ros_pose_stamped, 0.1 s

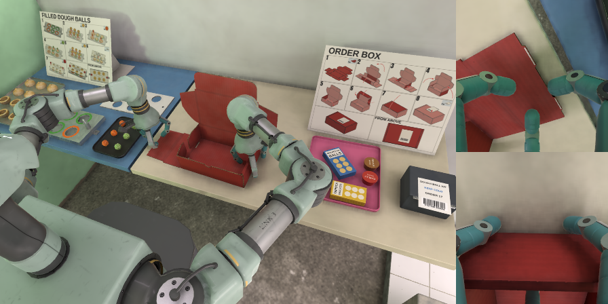R 555 -160 820, 1 -9 -100, -86 51 -6, 77, tips 0 -48 147, 41 24 146, -37 22 145. L 544 215 825, 0 -9 -100, 2 100 -9, 40, tips 0 28 133, 24 -14 132, -24 -14 132. Base. Camera -16 -370 1593, 58 30 -76, 37 -92 -8
right_pose: {position: {x: 0.5547, y: -0.1597, z: 0.8203}, orientation: {x: 0.493, y: -0.869, z: 0.043, w: 0.017}}
right_gripper: {position: 0.0768}
right_thumb: {thumb_x: 0.0000, thumb_y: -0.0481, thumb_z: 0.1466}
right_index: {index_x: 0.0415, index_y: 0.0241, index_z: 0.1464}
right_middle: {middle_x: -0.0368, middle_y: 0.0224, middle_z: 0.1454}
left_pose: {position: {x: 0.5435, y: 0.2148, z: 0.8254}, orientation: {x: 0.012, y: 0.999, z: -0.044, w: 0.000}}
left_gripper: {position: 0.0395}
left_thumb: {thumb_x: 0.0000, thumb_y: 0.0276, thumb_z: 0.1327}
left_index: {index_x: 0.0241, index_y: -0.0141, index_z: 0.1324}
left_middle: {middle_x: -0.0242, middle_y: -0.0137, middle_z: 0.1323}
base: {forward: 0.0000, left: 0.0000, turn_left: 0.000}

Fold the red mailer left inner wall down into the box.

right_pose: {position: {x: 0.5534, y: -0.1638, z: 0.8023}, orientation: {x: 0.491, y: -0.868, z: 0.060, w: 0.034}}
right_gripper: {position: 0.0889}
right_thumb: {thumb_x: 0.0000, thumb_y: -0.0482, thumb_z: 0.1465}
right_index: {index_x: 0.0419, index_y: 0.0234, index_z: 0.1466}
right_middle: {middle_x: -0.0538, middle_y: 0.0294, middle_z: 0.1494}
left_pose: {position: {x: 0.5462, y: 0.2130, z: 0.8249}, orientation: {x: 0.012, y: 0.999, z: -0.044, w: -0.001}}
left_thumb: {thumb_x: 0.0000, thumb_y: 0.0278, thumb_z: 0.1320}
left_index: {index_x: 0.0240, index_y: -0.0140, index_z: 0.1324}
left_middle: {middle_x: -0.0239, middle_y: -0.0135, middle_z: 0.1324}
